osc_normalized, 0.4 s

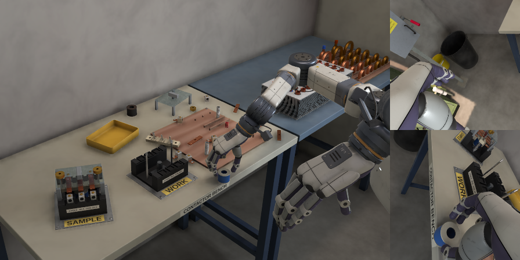R 517 -281 33, 2 0 -100, 99 10 2, 45, tips 15 18 124, 24 77 125, 6 77 125, -10 40 66, -21 39 59. L 527 337 390, 0 0 -100, -100 0 0, 96, tips 15 12 123, 21 -106 124, 4 -106 125, -13 -107 122, -28 -104 102. Base. Camera 836 896 904, -16 -84 -51, -99 17 3

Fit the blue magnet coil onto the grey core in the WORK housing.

[0.002, -0.001, -0.062, 0.000, 0.000, 0.000, 0.20, -0.001, 0.009, 0.003, 0.000, -0.009, 0.000, 0.000, -0.009, 0.003, 0.000, 0.000, 0.000, 0.000, 0.000, 0.000, 0.000, 0.000, 0.000, 0.000, 0.000, 0.000, -1.00, 0.000, 0.000, 0.000, 0.000, 0.000, 0.000, 0.000, 0.000, 0.000, 0.000, 0.000, 0.000, 0.000, 0.000, 0.000, 0.000, 0.000, 0.000]
